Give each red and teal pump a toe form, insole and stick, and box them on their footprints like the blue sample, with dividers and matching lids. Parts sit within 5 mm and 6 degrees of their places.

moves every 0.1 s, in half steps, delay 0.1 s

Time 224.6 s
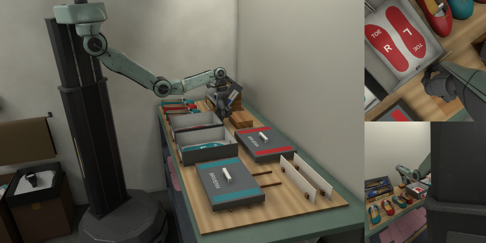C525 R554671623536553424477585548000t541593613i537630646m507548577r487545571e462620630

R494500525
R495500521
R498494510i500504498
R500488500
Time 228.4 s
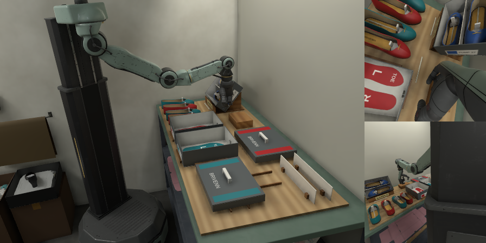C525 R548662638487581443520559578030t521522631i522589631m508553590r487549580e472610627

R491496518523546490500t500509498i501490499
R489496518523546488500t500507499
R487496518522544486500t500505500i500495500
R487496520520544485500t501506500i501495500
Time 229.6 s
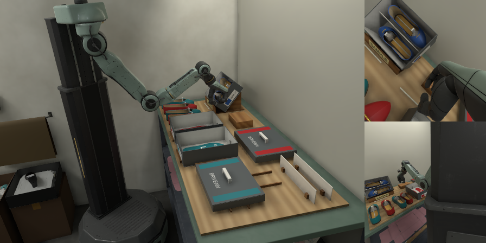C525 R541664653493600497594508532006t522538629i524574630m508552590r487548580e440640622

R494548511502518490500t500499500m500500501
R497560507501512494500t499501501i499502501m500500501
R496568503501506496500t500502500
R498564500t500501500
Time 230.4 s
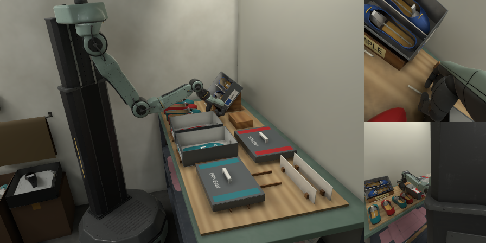C525 R540686656500600500598500518005t522539629i524574631m508553590r487549580e430645621

R500504500
hold
hold
R498512500
R498522502502500498500
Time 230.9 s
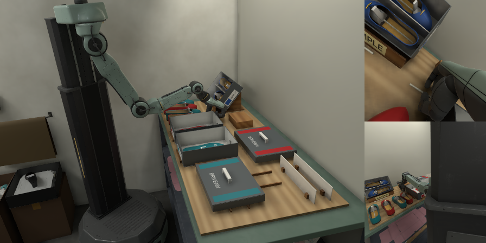C525 R540688656500600500598500518005t522539629i524574631m508553590r487549580e430645621

R498516502
hold
hold
hold
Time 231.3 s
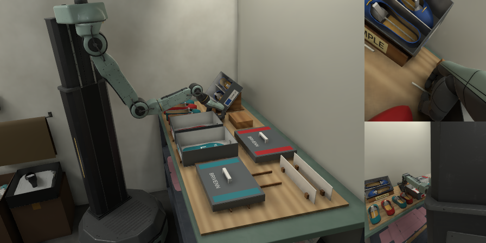C525 R540691656501600500598499518005t522539629i524574631m508553590r487549580e428646621

hold
R500502502
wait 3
R500502500501500496500t500503500i500497500
R500502500501500494500t500505500i501495500
R498502500501500496500
Rt500503500i501495500
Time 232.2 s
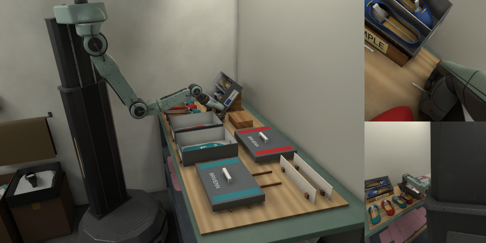C525 R540691656504600501598496518000t522542629i524570631m508553590r487549580e427647620

Rt500503500i500495500
Rt500503500i500495500
Rt500504500i500496500
R500502498t500500499i500499499m500500499
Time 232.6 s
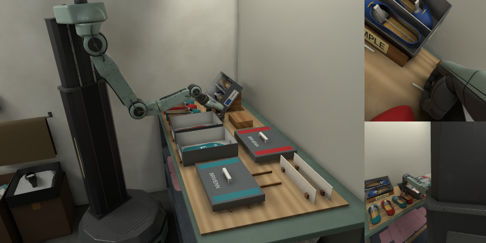C525 R540691656505600502598495518000t522545629i525566631m508553590r487549580e427647620

R500502498t501501499m500500496r500500497
Rt501502499i501497499r500500496
Rm500500496
Rm500500496r500500497
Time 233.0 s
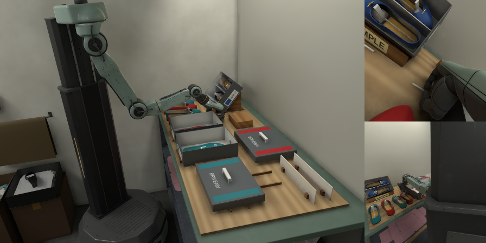C525 R540691656504600502598495518000t522545628i525565630m508553587r487549577e427647620

hold
hold
R500488500
R500472500
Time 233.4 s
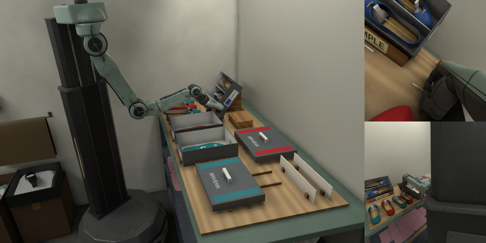C525 R540690656504600502598495518000t522545629i525565631m508553583r487549574e427647620

R500448500
R500432500
R500440500
R500460500
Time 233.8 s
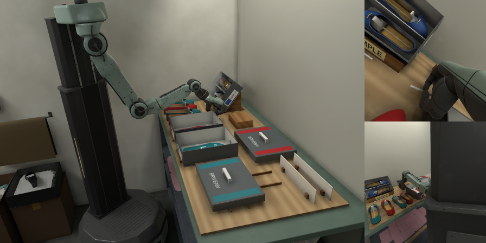C525 R540680656505600502598495518000t522545629i525565631m508553583r487549574e428646621

R500480500
hold
hold
R500500500
R500494500e500494500
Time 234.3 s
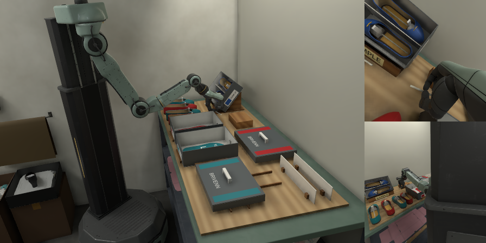C525 R540675656505600502598495518000t522545629i525565631m508553583r487549574e430645621

R500484500e498484500
R500472500e498470500
R500460500e498460500
R500452500e500456500
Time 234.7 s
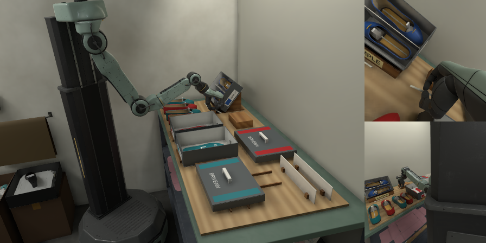C525 R540671656505600502598495518000t522545629i525565631m508553583r487549574e430642621

R500448500e502456502
R500450500e502458502
R500456500e500460500
R500462500e498460500
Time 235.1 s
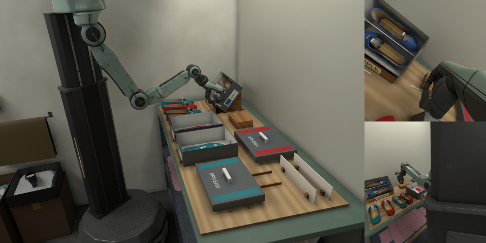C525 R540659656505600502598495518000t522545629i525565631m508553583r487549574e430630621

R500462500e498460500
R500460500e498460500
R500458500e498460500
R500458500e498460500
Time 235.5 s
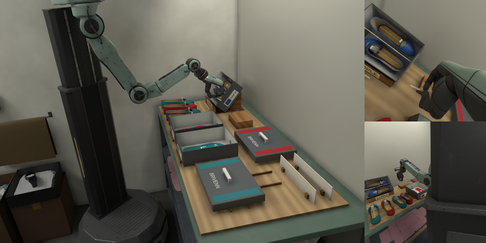C525 R540652656505600502598495518000t522545629i525565631m508553583r487549574e430623621

R500458500e498460500
R500460500e498460500
R500460500e498460500
R500462500e498460500
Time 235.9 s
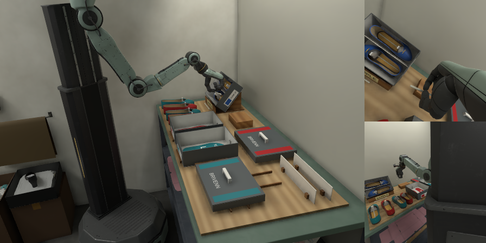C525 R540641656505600502598495518000t522545629i525565631m508553583r487549574e430612621

R500460500e498460500
R500460500e498460500
R500466500e496462499
R500478498e494468499
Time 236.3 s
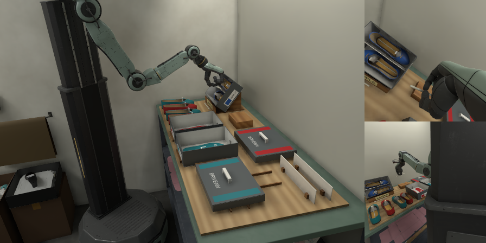C525 R540634656505600502598495518000t522545629i525565631m508553583r487549574e430605621

R498490498e496484499
hold
R500500500
hold
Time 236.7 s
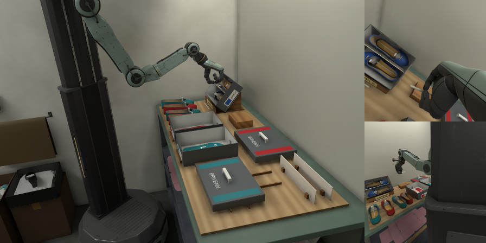C525 R539631656504600502598495518000t522545629i525565631m508553583r487549574e430601621

hold
R490500500502508500500
R480502499504518501500
R465506499509530503500
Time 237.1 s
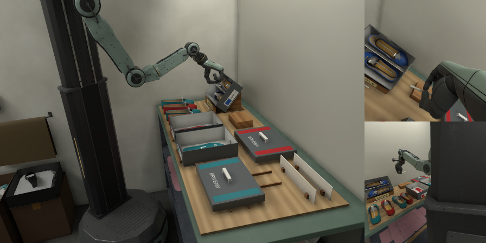C525 R539631656505600502599495516000t522545629i525565631m508553583r487549574e429601621

R456512501512542502500
R445518500516552502500
R437524500518556501500
R435528500518558499500
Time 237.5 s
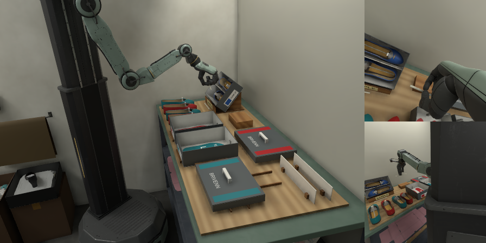C525 R528634657506599512598497480000t522545629i525565631m508553583r487549574e416606620

R435528500516558498500
R435528500516558496500
R436530502517558495500
R436530502515556494500
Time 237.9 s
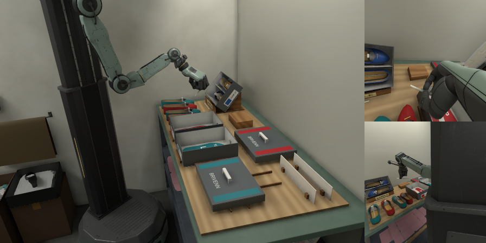C525 R514640657516597521580500439000t522545629i525565631m508553583r487549574e405609618

R438530501513556492500
R438530503513554490500
R438530503512554488500
R438530503510554488500
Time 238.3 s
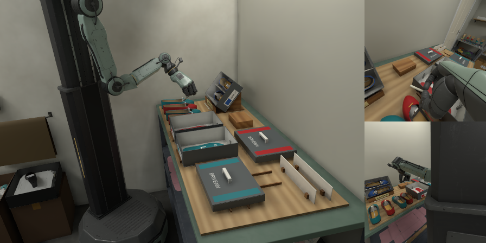C525 R502646657531593521552502415000t522545629i525565631m508553583r487549574e399610617

R442536505508552489500
R448542506506546489500
R462538506505534493500
R476530504502520498500
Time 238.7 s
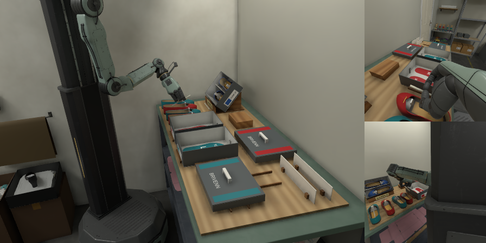C525 R490653658547587512517505402000t522545629i525565631m508553583r487549574e396610617

R488518504500510500500
R496508501
hold
hold
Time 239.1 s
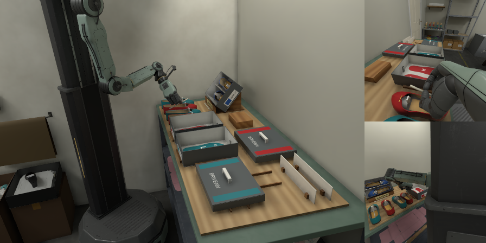C525 R487657658550586508507506400000t522545629i525565631m508553583r487549574e397610618

R504510499
R508522501
R506534501500498502500
R502540500
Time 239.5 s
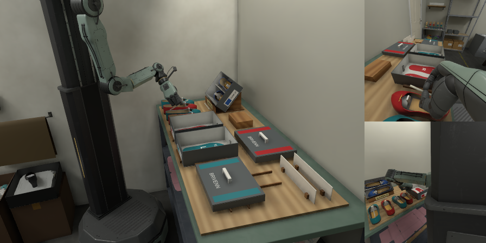C525 R488660658549587508507506400000t522545629i525565631m508553583r487549574e397610619

R500544498
R498544500
R498542500
R500542500
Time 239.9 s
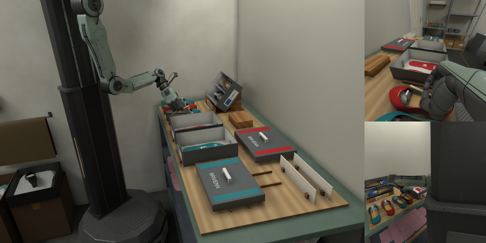C525 R488669658549587509508506400000t522545629i525565631m508553583r487549574e398609619

R500538500
R500530500
R500522500
R500514500
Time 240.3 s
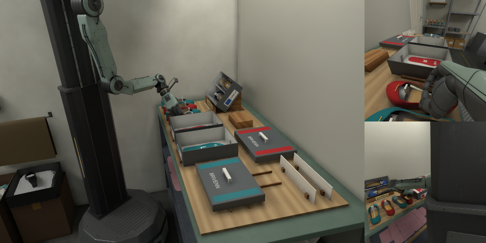C525 R488677658549587509508506400000t522545629i525565631m508553583r487549574e399609620

R498510498
hold
hold
hold
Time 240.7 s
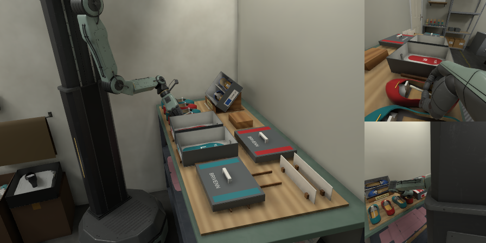C525 R488679658549587509507506400000t522545629i525565631m508553583r487549574e399609621

Rt500501499i500499499r500501500
Rt499500500i500499500r500500499
Rt500499500i500501500r500499500
hold
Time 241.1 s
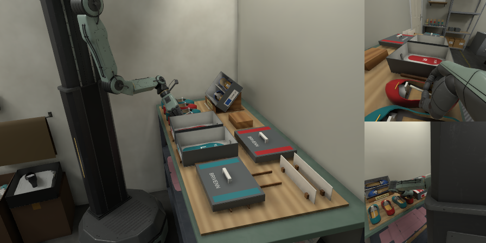C525 R488679658549587509507506400000t522545629i525564631m508553583r487549573e399609621

Rt501498500i500502500
Rt500498500i500503500r500501500
Rt500495500i499507500
Rt500492500i498513500m500500503r500500503
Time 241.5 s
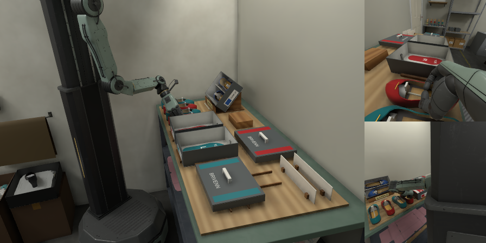C525 R488679658549587509508506400000t522542629i525566630m508553583r487549573e399609621

Ri498514500m500500505r500500505
Rt500497500i498510500m500500505
Ri499504500m500500503r500500503
Rt500502499i500499500
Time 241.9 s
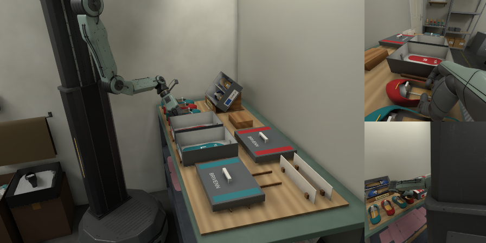C525 R488679658549587509508506400012t522536629i524580630m508553587r487548578e399609621

Ri500496500m500500498r500500498
Rm500500496r500500497
Rr500500497
Ri500499500m500500497r500501497
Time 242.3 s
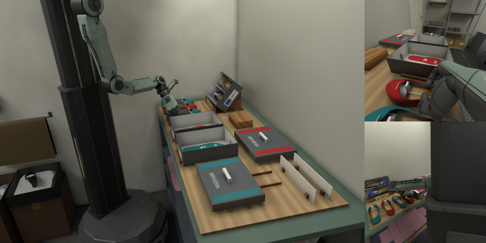C525 R488679658549587509508506400008t523538628i523577630m508553585r487548576e399609621

R503492504502500500500m500500498
R505476509504500499500m500500498
R510460525510498500500t500498501i500500501m500500506r500499506
R519452546517494504500
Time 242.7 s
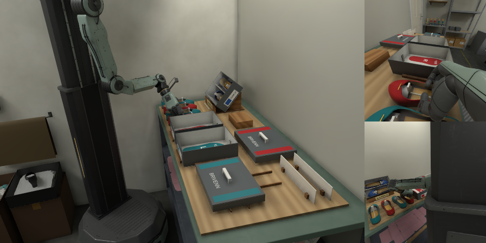C525 R489675661549586512508510401008t522537628i523576630m508552584r487549576e399609621

R522458553519492505500
R519472546517494504500
R513486530510496500500
hold
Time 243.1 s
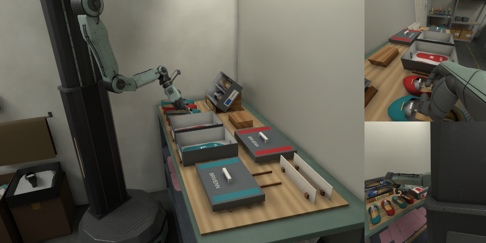C525 R493668671546586524512521403010t522536629i524577631m508553589r487548580e402609623

R498498502502500500500
hold
R500500498
hold
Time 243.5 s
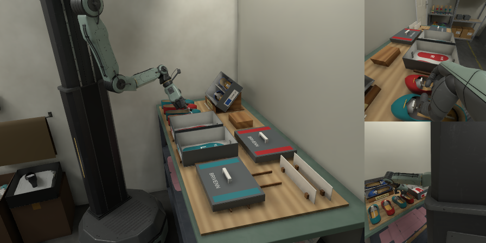C525 R493668671546585525512522403010t522536629i524577631m508553589r487548580e402609623

hold
hold
R500500498
hold
hold
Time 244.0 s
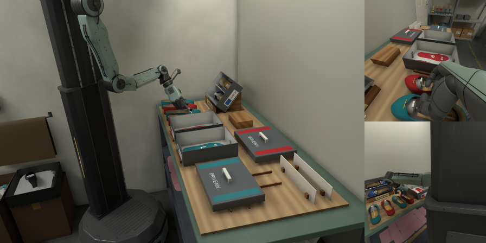C525 R493668671546585525512522403010t522536629i524577631m508553589r487548580e402609623

hold
Rt504502501i499504502m500500501
Rt529516502i498524510m499503520r500499508
Rt550537494i498558507m496532553r498510539
Rt550555477i504575492m497594551r494560562
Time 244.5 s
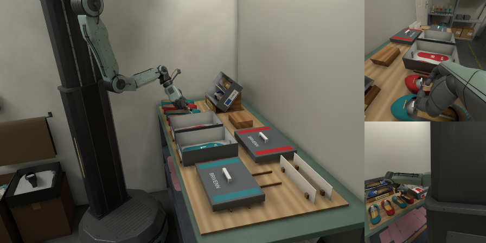C525 R493668671546585525512522403011t554552631i521606642m507558618r486547596e402609623

Rt525563464i512564476m499616514r492612534
Rt497552465i511534478m502592476r493610491
Rt483532477i508512488
Rt487513491i503502498m500511490
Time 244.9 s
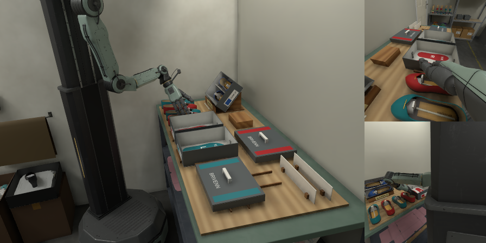C525 R493668671546585525512522403034t574620590i533670618m506676630r478669622e402609623

R499502496t495497506i503492508m499482511r500493506
Rt494486516i503480518m499414518r504436527
Rt485478521i503475520m501376477r508384498
Rt476477517i501473517m502404436r507393448
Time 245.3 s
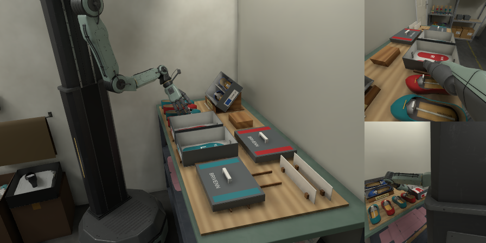C525 R493668670546585524512521403002t565614601i537656631m505614651r481634641e402609623

Rt480485510m501462439r502439432
Rt489493502i500489505r501489456
Rt496497501m500499492r501500485
Rt500497501m500501493r501501494
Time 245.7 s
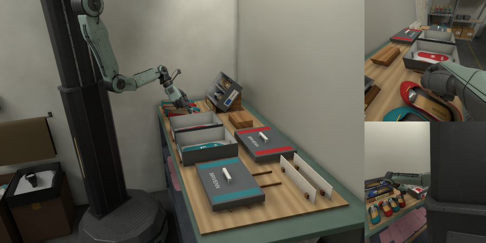C525 R493668671546585525512522403000t542595614i537633645m507547583r486545575e402609623

R501494504502500502500t500498500
R507486517506498501500
R514478538514494502500
R521470559523492505500
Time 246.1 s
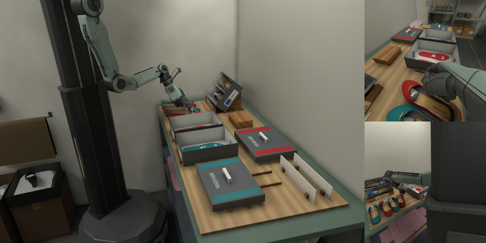C525 R494666674545585528513525404000t542593614i537632645m507548577r487546571e402608623

R530466578529490506500
R536470592533488505500
R538474599537488506500
R536476604539486506500
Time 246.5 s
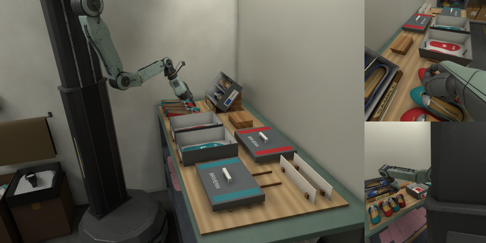C525 R502658696538576553519550416000t542593613i537632645m507548577r487546571e410606630

R536478604539486506500
R538478601539486506500
R538478601539486506500
R538478603539488506500
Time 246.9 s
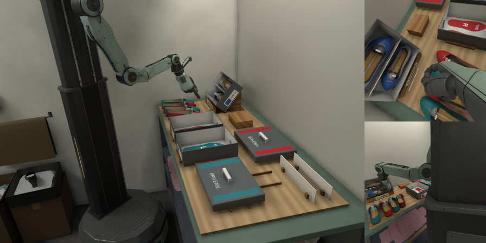C525 R509653717529560574524570433000t542593614i537632645m507548577r487546571e417603635

R536482600537488506500
R532488590533488505500
R525504569527492504500
R517528544517494504500
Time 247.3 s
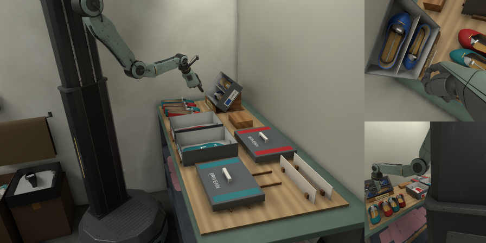C525 R516650740519538590525587458000t542593614i537632645m507548577r487546571e429595645

R508554523509496503500
R503572508504500501500
R500580500
R497568496
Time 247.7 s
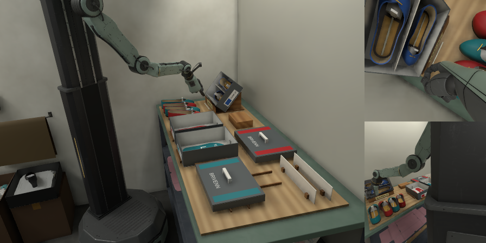C525 R518661743518534592525589463000t542593614i537632645m507548577r487546571e433592648

R497548496
R499526496
hold
hold
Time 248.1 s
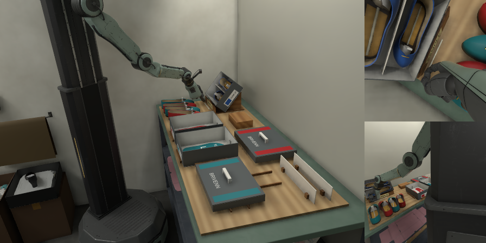C525 R517670743518534592525589462000t542593614i537632645m507548577r487546571e437588651

hold
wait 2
R498500502
R499498504
hold
